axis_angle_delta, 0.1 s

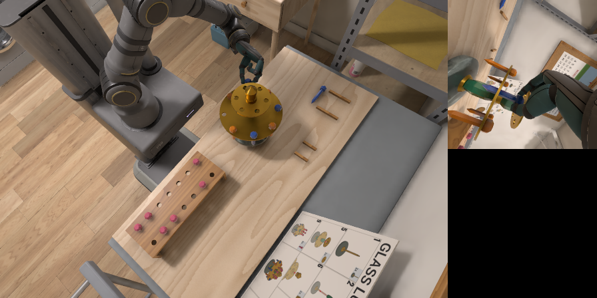R 328 254 162, 39 -87 -30, 92 34 19, 8, tips 13 25 104, 13 54 105, 5 38 52. Base. Camera 619 -126 804, -30 24 -92, 77 64 -8

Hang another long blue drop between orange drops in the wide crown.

position: 0.0 0.1 -2.5; rotation: 0.55 0.79 0.28 0.2; gripper: 0.0; thumb: 0.0 0.8 -0.2; index: 0.1 -1.0 -0.3; middle: 0.0 0.0 0.0
base: 0.0 0.0 0.0
